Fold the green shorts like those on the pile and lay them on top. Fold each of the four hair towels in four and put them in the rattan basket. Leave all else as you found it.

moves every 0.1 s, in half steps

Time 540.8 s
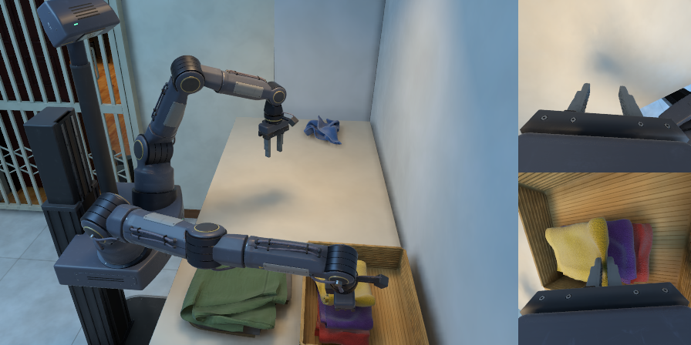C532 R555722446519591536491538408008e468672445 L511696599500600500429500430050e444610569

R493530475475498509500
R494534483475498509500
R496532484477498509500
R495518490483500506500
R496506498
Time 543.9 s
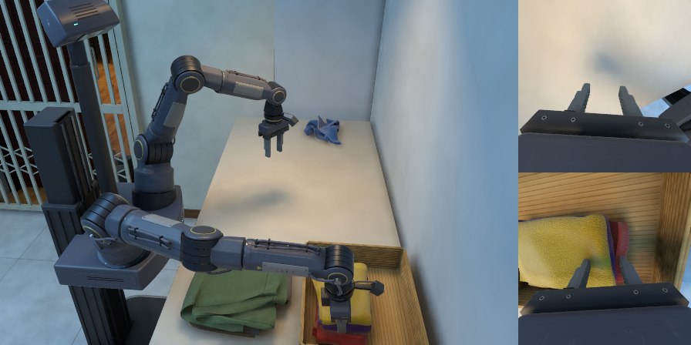C532 R551730438514598516490518402050e466672441 L511696599500600500429500430050e444610569

R495498490
R495500492
hold
R498496498
R498484500
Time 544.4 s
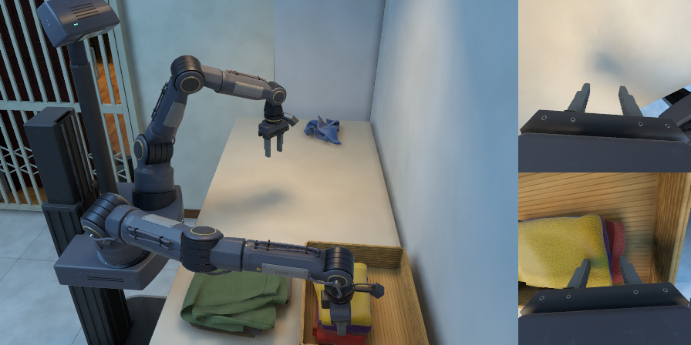C532 R551730436514598516490518402050e466672441 L511696599500600500429500430050e444610569

R498468502
R498448504
R497430508
R498414514
R496410521
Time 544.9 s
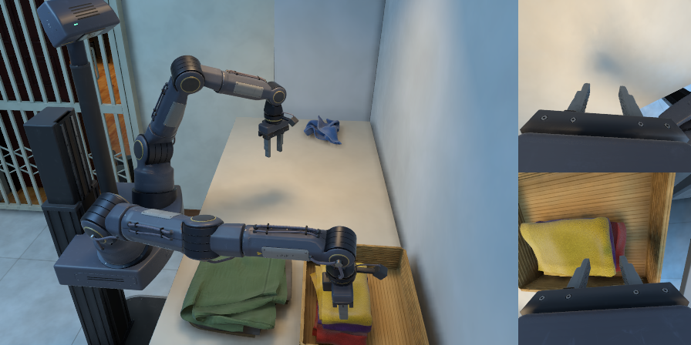C532 R551714438514598516490518402050e466666445 L511696599500600500429500430050e444610569

R494428539496500498500
R488452556492500497500
R481466566487500495500e467452471
R480464573487500495500
R481462579489500495500
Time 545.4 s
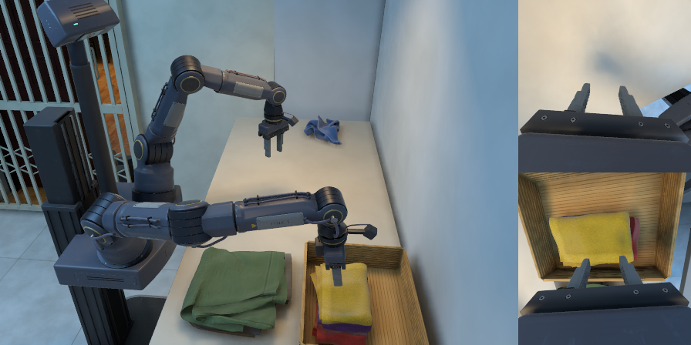C532 R548702453517598507490509401050e461653442 L511696599500600500429500430050e444610569

R483462580489500495500
R483460580487500495500
R481460579487500495500
R484470558491500495500e498478516
R491486527
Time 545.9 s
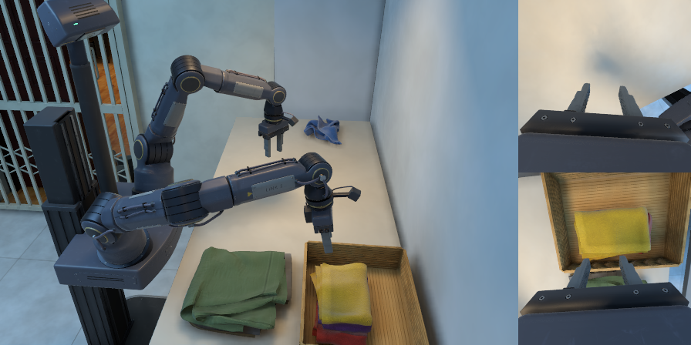C532 R545694471521598498490500400050e458643447 L511696600500600500429500430050e444610569

hold
hold
R498498500500500500500
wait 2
R500498502
hold
